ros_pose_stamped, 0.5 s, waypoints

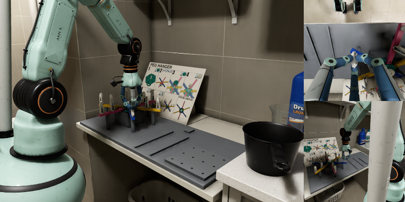R 362 59 150, 0 0 -100, 51 86 0, 8, tips 0 -11 145, 11 6 145, -11 7 146. Base. Camera -288 -783 479, 65 71 -28, 73 -68 -2
pose: {position: {x: 0.3623, y: 0.0586, z: 0.1496}, orientation: {x: -0.266, y: -0.964, z: -0.002, w: 0.000}}
gripper: {position: 0.0084}
thumb: {thumb_x: 0.0000, thumb_y: -0.0113, thumb_z: 0.1452}
index: {index_x: 0.0106, index_y: 0.0057, index_z: 0.1455}
middle: {middle_x: -0.0115, middle_y: 0.0067, middle_z: 0.1456}
base: {forward: 0.0000, left: 0.0000, turn_left: 0.000}

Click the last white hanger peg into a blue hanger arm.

pose: {position: {x: 0.3625, y: 0.0586, z: 0.1414}, orientation: {x: -0.266, y: -0.964, z: -0.002, w: 0.000}}
gripper: {position: 0.0000}
thumb: {thumb_x: 0.0000, thumb_y: 0.0018, thumb_z: 0.1380}
index: {index_x: -0.0103, index_y: -0.0024, index_z: 0.1326}
middle: {middle_x: 0.0095, middle_y: -0.0025, middle_z: 0.1327}
